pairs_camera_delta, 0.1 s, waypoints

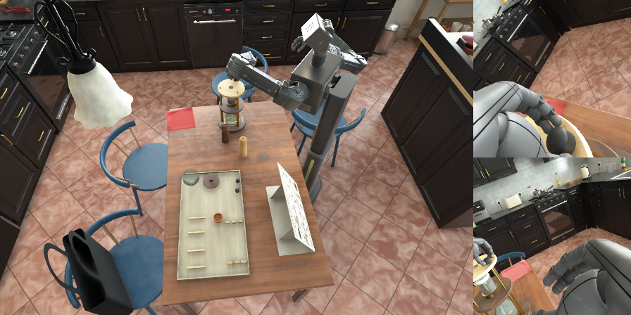R 380 -696 1810, -53 85 2, -79 -50 36, 27, tips 13 20 105, 18 59 106, 3 59 106, -11 60 102, -23 61 92. L -10 -502 1793, 1 58 81, 90 34 -26, 30, tips 12 -18 104, 19 -61 105, 6 -61 105, -8 -34 54, -18 -33 47. Base. Camera 1516, 0 -58 -81

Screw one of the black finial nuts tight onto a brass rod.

R: position x=+1 y=+0 z=+1 grip=+1 thumb thumb_x=+0 thumb_y=-1 thumb_z=+0 index index_x=+1 index_y=-1 index_z=+0 ring ring_x=+0 ring_y=-1 ring_z=+0 little little_x=+0 little_y=+0 little_z=+0 | L: position x=+1 y=+1 z=+0 rotation rx=-0.6 ry=-13.3 rz=-18.1 grip=-1 thumb thumb_x=+0 thumb_y=+0 thumb_z=+0 index index_x=+0 index_y=+0 index_z=+0 middle middle_x=+0 middle_y=+1 middle_z=+0 ring ring_x=+0 ring_y=+0 ring_z=+1 little little_x=+0 little_y=+0 little_z=+0 | base forward=+0 left=+0 turn_left=+0.0
